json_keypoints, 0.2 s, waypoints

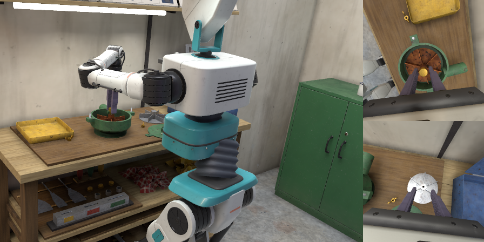R 552 -259 115, 41 -2 -91, -5 -100 0, 50. L 540 40 123, 0 0 -100, 98 -22 0, 36. Base. Camera -802 1047 708, 63 -70 -34, -71 -70 12
{"right": {"points": [503.4, -256.9, 224.7, 554.1, -224.6, 115.2, 550.3, -294.2, 115.1]}, "left": {"points": [541.0, 40.3, 242.6, 568.0, 34.0, 122.5, 512.9, 46.3, 122.7]}, "base": [0.0, 0.0, 0.000]}

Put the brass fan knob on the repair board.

{"right": {"points": [503.2, -256.9, 224.8, 553.9, -224.6, 115.2, 550.2, -294.2, 115.1]}, "left": {"points": [541.0, 40.0, 242.6, 561.1, 22.4, 122.5, 519.8, 57.8, 122.7]}, "base": [-0.2, 0.0, 0.000]}
